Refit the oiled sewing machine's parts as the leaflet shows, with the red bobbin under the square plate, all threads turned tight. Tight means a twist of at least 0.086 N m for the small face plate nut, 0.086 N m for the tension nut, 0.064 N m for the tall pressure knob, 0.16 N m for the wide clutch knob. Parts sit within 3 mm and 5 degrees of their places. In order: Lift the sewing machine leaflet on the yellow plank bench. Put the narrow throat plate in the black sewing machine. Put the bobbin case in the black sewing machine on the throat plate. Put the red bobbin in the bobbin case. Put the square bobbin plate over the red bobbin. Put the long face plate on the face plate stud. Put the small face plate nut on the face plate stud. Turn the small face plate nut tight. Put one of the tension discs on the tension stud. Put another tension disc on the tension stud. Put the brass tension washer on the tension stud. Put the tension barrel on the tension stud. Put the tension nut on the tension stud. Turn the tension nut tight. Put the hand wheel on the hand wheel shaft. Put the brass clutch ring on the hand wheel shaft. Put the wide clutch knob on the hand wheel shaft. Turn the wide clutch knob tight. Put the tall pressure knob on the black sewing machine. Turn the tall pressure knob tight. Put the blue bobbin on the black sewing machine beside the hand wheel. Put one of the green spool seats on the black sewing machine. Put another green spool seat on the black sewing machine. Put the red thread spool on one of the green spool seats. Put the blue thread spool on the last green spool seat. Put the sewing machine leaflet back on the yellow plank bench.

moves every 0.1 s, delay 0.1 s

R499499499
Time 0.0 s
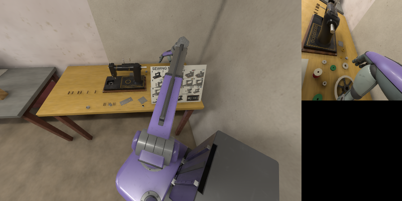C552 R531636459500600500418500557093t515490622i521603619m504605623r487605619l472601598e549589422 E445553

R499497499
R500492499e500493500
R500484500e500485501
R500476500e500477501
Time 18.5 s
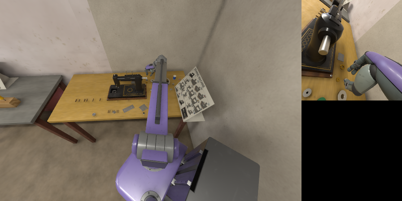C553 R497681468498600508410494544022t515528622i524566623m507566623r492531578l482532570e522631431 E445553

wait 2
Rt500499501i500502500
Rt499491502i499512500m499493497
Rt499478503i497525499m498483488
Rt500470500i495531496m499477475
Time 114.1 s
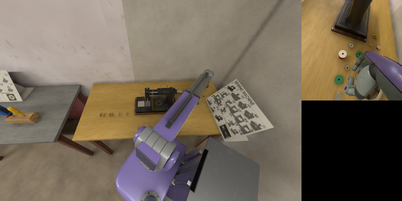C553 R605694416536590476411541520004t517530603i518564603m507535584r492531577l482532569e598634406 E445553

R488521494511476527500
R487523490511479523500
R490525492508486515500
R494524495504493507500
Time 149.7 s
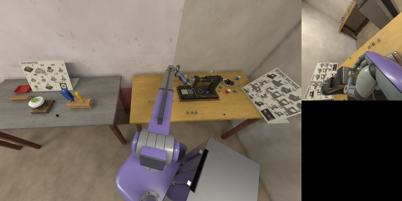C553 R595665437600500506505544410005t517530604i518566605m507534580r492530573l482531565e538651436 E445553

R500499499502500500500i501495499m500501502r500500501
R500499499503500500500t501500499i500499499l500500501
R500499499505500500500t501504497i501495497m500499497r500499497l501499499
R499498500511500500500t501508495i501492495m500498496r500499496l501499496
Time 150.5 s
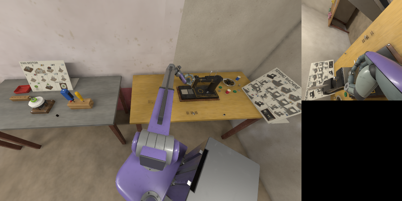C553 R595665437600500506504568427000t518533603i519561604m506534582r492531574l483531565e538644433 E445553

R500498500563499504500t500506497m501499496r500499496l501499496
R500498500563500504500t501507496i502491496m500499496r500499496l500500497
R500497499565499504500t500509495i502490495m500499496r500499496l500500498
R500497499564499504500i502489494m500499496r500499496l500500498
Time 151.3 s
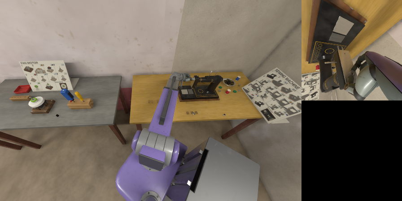C553 R595664437600500504497565576000t518534604i519561604m507532572r492529566l483531557e539638393 E445553

R500498498544499502500
R500498498544499502500
R500499498547499502500
R500499498553500502500
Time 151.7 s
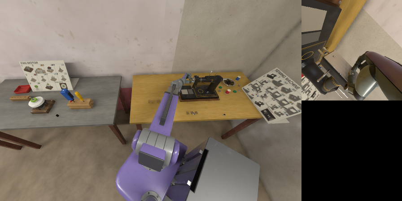C553 R595664436600501505495510599000t519534604i519561604m507533570r492529565l483531556e539649384 E445553

R500499498558500502500
R500499499563500502500
R500499499564500502500
R500499499565500502500
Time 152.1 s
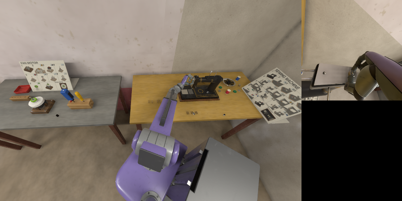C553 R595664436600501505496439579000t518534604i519561604m507533570r492529565l483531556e539667387 E445553

R500499499564500503500
R500500499564501503500
R500500500565501503500
R500500500564502503500
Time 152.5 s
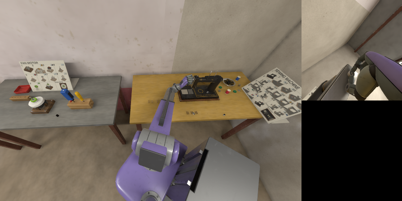C553 R595665436600501507500400504000t515533604i519560604m507533570r492529565l483531556e539680406 E445553

R500500500563502504500
R500500500552502503500
R500499500539502503500t507510493i501491495
R500498500522501502500
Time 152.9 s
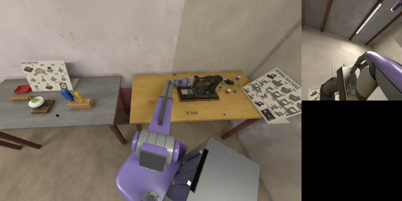C553 R595665436600499507504428431000t512534605i519560604m507533570r492529565l483531556e539678426 E445553

R500497501509501501500
hold
hold
Rt506507496i501494497
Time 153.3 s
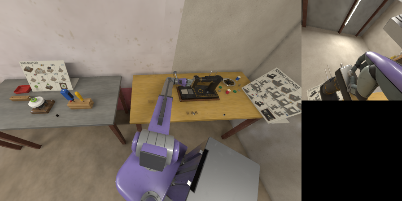C553 R596667432600499507505442419000t512535604i519560604m507533570r492529565l483531556e540677426 E445553

R500496500499501500500t502502499i500498499r500500499
R500496500493501500500t500499500i500501500r500500499l500500499
R500497500485501500500r499500500l499500500
R501497499469500499500t502498500r499500500l500500501
R501498499454500498500t502498500i500501500r501500500l500500501
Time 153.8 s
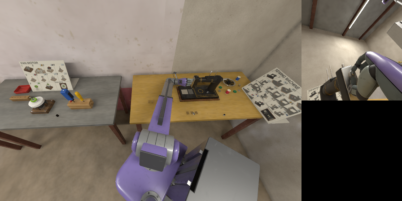C553 R595665436600500506504432427000t510534604i518562604m507533570r492529565l482531556e539677429 E445553

R500498498444500497500t501496500i499503500r501500500l501500500
R500498498444501497500t500495501i499504501
R500498498451500497500t500496500i499504501
R500499499462500498500t500499500
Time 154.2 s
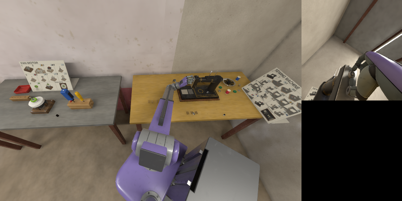C553 R595664436600500506500400491005t511529605i518564604m507533570r493529565l483531556e539681412 E445553

R500499499478500499500t500501499
hold
hold
hold
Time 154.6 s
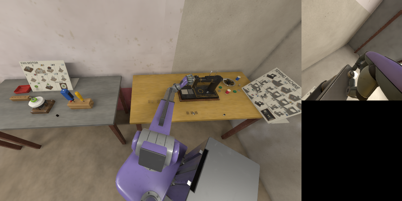C553 R595664436600500506499402517005t511529604i518566605m507533570r493529565l483531556e540680403 E445553

Rt506503500i500498500m499503517r499503513l499501515
Rt506505500i501496500
R500500500501500500500
Rt502499500i501496500
R500499500503500500500t501498500i500496500m500501501
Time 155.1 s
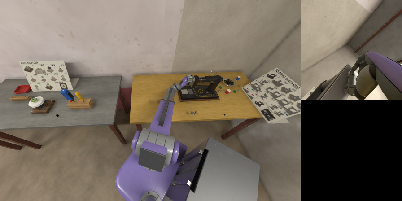C553 R595664436600500506499401517002t516532604i519563604m506535586r492531578l482532570e540680403 E445553

R500499500505500500500t501501499i500498499
R500500500511500501500t501509496i501493496m500499497r500499496l501500498
R500500499519500501500t502515493i503488492m500498496l502499496
R500500500533500502500t502515492i503486491m500498496r500499496
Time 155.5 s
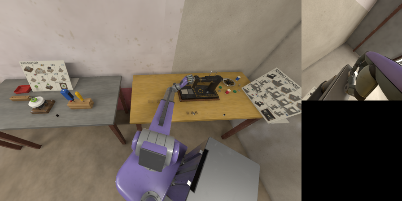C553 R595664436600500506499400509001t517532604i519561604m506536586r492532578l482532570e540680405 E445553

R500500500545500502500t502517492i501485491m501498496r500499496l502499496
R499500501551500503500m501498496r500499496l501499496
R499499501552501503500m500499496r500499496l501499496
R500499501545501502500t507515491m500499496r500499496l501500496
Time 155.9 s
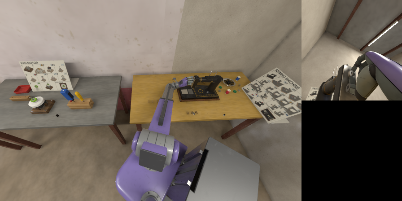C553 R595665436600500507503410458000t513534604i520559604m507533581r492530573l483530564e539681419 E445553

R500499500537501501500m500499496r500499496
R500499500523501501500m500499496r500499496l501500498
R500498500t511515490m500499496r500499496l500500498
hold
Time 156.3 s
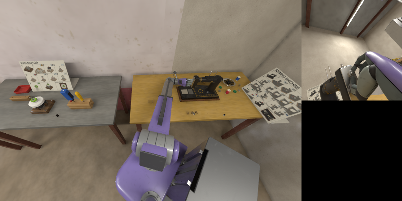C553 R595666436600500506505441419000t511535604i520559604m507532576r492529569l484530560e539676430 E445553

Rm500500497r500500496l500501499
hold
Rt505508496i501492496m500500499r500500499
Rt500499500i500499500m500500502r500500501l500499501
R500496501501500500500i500501500m500500502
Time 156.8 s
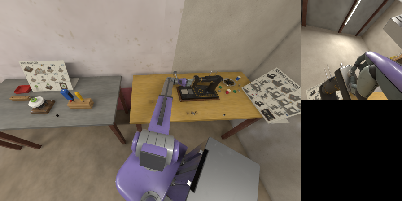C553 R595666435600500506505442419000t511535604i520560604m507531572r492529565l483531558e539675430 E445553

Rt501499500r500500501
Rt502499500i500501500
Rt502498500i500501500
Rt502494499i500505500m500500501r500500501l500500501
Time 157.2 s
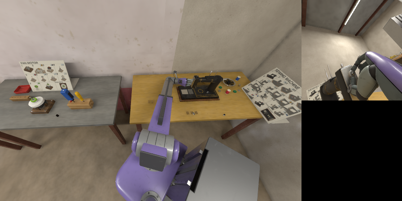C553 R595665436600500506505443418000t511534604i520562605m507531574r492528567l483530558e539675431 E445553

Rt504493501i499506501m500502506r499501505l500501505
Rt505494500i498506501m500503509r499501506l500500505
R496499499t504499500i498505501m500503509r499501505l500502508
R486499498i498503500m499503507r500501503
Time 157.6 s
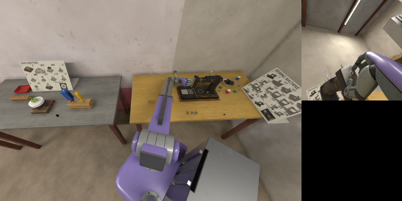C553 R595665436600500506505443418009t515526605i518567605m507534581r492529572l482530563e539675431 E445553

R473500497495500500500t501502500i499500500r500501503l500501504
R460503495483498501500i500498500r500501503l500501502
R451506494472496502500t501501500m500501501r500501503l500501502
R443508493464494503500i500498500l500501502
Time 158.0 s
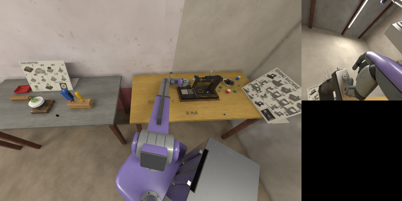C553 R584666435600502508507432427009t517528604i517569605m506536586r492531577l482531568e531676428 E445553

R439507494462493503500l500501503
R438507495461491502500
R437507496461490502500
R438507496462489502500
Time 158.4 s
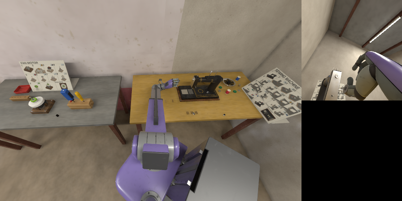C553 R560670433598511514515405472008t518529604i518567605m506536586r492531578l482532571e509680411 E445553

R438508496462489502500
R439508495462488501500
R439509494462487500500
R440510492463487500500
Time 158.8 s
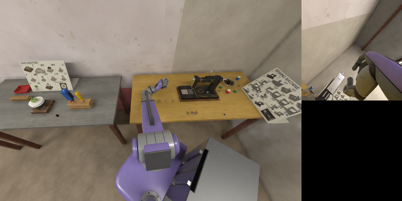C553 R535673432596522520517405525008t518529604i518567605m506536586r492531579l482532571e489677392 E445553

R440512491462487500500
R441512490463486500500
R441512488462485500500
R441513486463485500500
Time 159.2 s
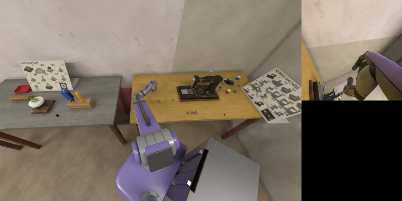C553 R512678428592532523507429571008t518529604i518567605m506536586r492531579l482532571e474669376 E445553

R441513484463484500500
R441513483464483500500
R439512482464481501500
R438512482464480501500
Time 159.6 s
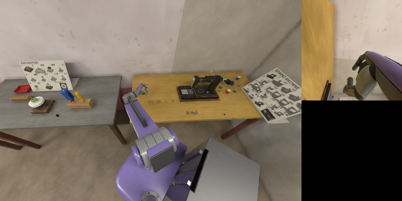C553 R489684422588541524487472595008t518529604i518567605m506536586r492531579l482532571e462659364 E445553

R437510481466478501500
R436509479467476502500
R436508478469475503500
R436506477470473503500
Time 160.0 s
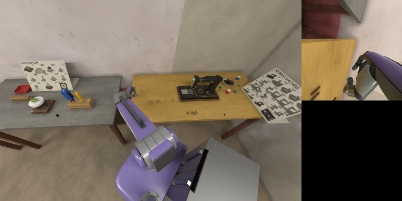C553 R464689414580553528459516590008t518529604i518567605m506536586r492531579l482532571e452648357 E445553

R436505476472472503500
R438504475473470504500
R441505474474469504500
R445505473475468504500
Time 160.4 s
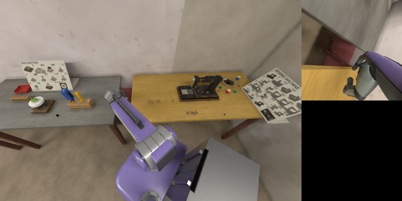C553 R439691404567566535429543556008t518529604i518567605m506536586r492531579l482532571e443639355 E445553

R449505472476468504500
R453505472478467505500
R456506472479466505500
R458506473480465506500
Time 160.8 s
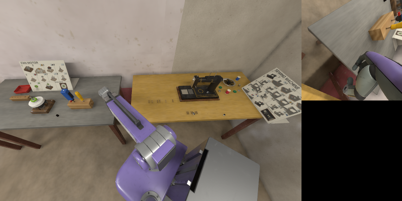C553 R419694393548579539413550505008t518529604i518567605m506536586r492531579l482532571e435635357 E445553

R460506473481465507500
R462505474483465509500
R463505475484464510500
R463504476485464511500
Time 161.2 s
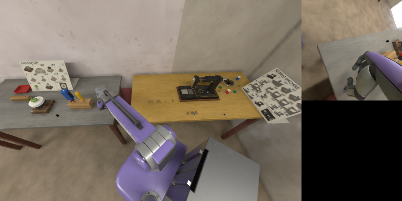C553 R402697382522590536420538453008t518529604i518567605m506536586r492531579l482532571e429635361 E445553

R463504477486464512500
R463503477487464514500
R464503478488464514500
R465503479490466514500
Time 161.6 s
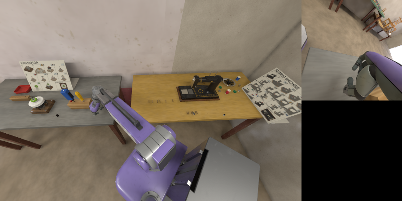C553 R387699372492597524450517415008t518529604i518567605m506536586r492531579l482532571e420640367 E445553

R468504481491469514500
R474503485493476511500
R482502490495483508500
hold
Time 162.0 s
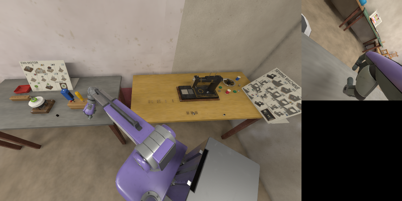C553 R374701364471595507484502401008t518529604i518567605m506536586r492531579l482532571e409645372 E445553

hold
R501499500
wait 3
R501499501
R501499502
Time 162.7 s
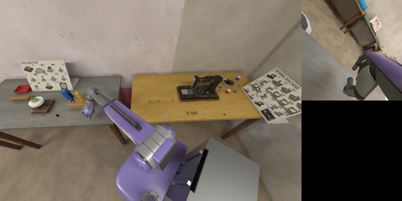C553 R373701363468595504488500401008t518529604i518567605m506536586r492531579l482532571e406646373 E445553

hold
hold
hold
B499499500
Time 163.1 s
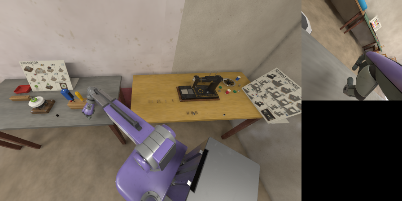C553 R373701364468595504488500401008t518529604i518567605m506536586r492531579l482532571e406646373 E445553

B497498500
B493494500
B489491500
B484487500
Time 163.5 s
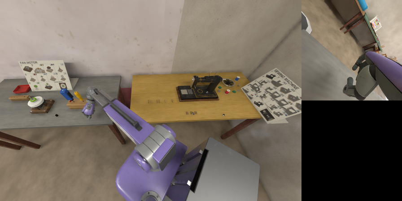C553 R376702359469595504489500401008t518529604i518567605m506536586r492531579l482532571e409648369 E445553

B480484500
B476479500
B472477500
B469474501
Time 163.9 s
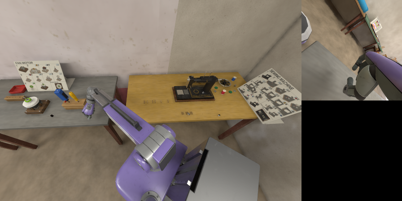C553 R374700366468595504488500401008t518529604i518567605m506536586r492531579l482532571e406646376 E445553

B465471501
B462468500
B458466500
B455463500
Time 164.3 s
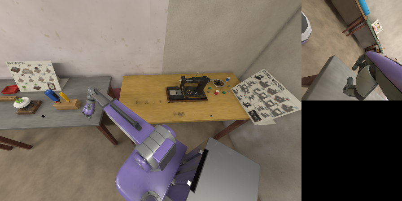C553 R377703359468595504488500401008t518529604i518567605m506536586r492531579l482532571e408648368 E445553

B452460500
B450459500
B448457501
B446455501
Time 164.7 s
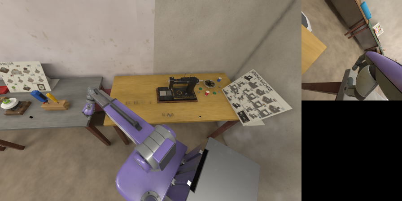C554 R379706358468595504489500401008t518529604i518567605m506536586r492531579l482532571e409651367 E445553

B444453501
B442453500
B442452500
B442451500
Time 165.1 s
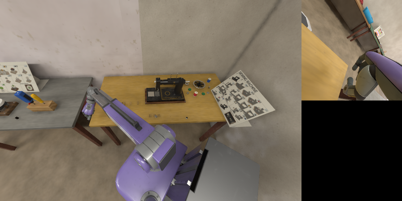C553 R377704360468595504489500401008t518529604i518567605m506536586r492531579l482532571e407649370 E445553

B441451501
B440451501
B440451501
B442451500
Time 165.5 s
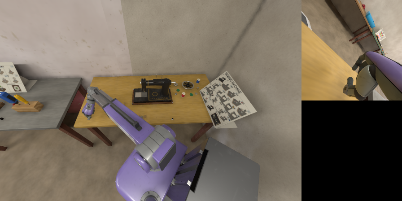C553 R380701363468595504488500401008t518529604i518567605m506536586r492531579l482532571e409646372 E445553

B442452500
B443453500
B444454501
B446455501
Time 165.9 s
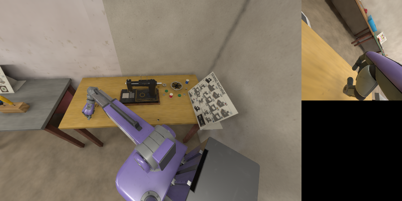C553 R378706363468595504488500401008t518529604i518567605m506536586r492531579l482532571e408651372 E445553

B450458500
B452460500
B454463500
B457465501
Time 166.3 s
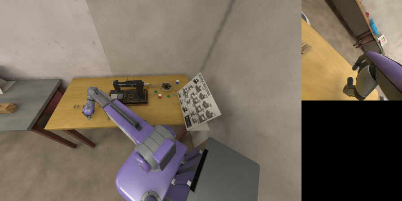C553 R380702363468595504489500401008t518529604i518567605m506536586r492531579l482532571e410647372 E445553

B460466501
B463469500
B466472500
B470475500
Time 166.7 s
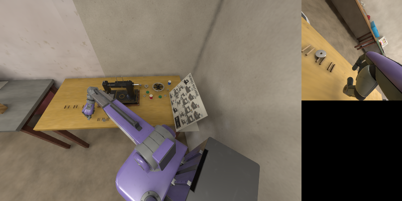C553 R376702362468595504487500401008t518529604i518567605m506536586r492531579l482532571e407647371 E445553

B475479500
R500500500 B479483500
B482485500
B486488500
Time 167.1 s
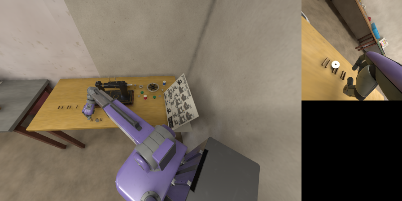C553 R376704364468595504488500401008t518529604i518567605m506536586r492531579l482532571e408649373 E445553

B490492500
hold
hold
hold
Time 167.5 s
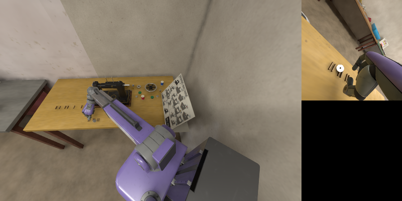C553 R372703362468595504488500401008t518529604i518567605m506536586r492531579l482532571e406648371 E445553

hold
hold
R506500495499500499500t500498500i500502500
R511502489498500498500t499494500i499505500
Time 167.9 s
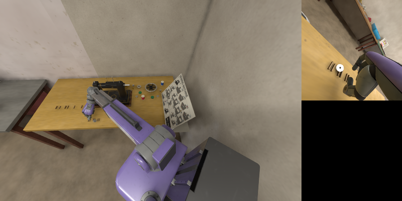C553 R373703362469595504488500401008t518529604i518567605m506536586r492531579l482532571e406648372 E445553

R514507486498500498500t499493501i499506500
R512513486498500498500
R506517491498500498500t500498500
R501517496
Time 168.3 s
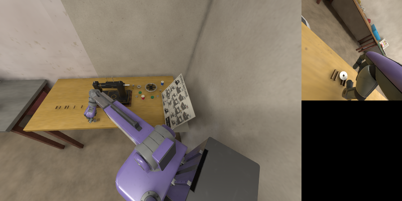C553 R377707357471596502488498401018t517522605i517573606m506536586r492531579l482532571e409651368 E445553

R499511500
hold
hold
hold
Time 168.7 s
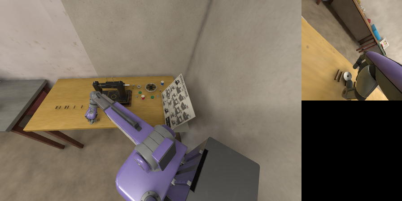C553 R377711356472596501488497401018t517522605i517574606m506536586r492531579l482532571e409655368 E445553

R499504500497500498500
R498509500495499496500
R497513500
R498511500498499498500
R499507500
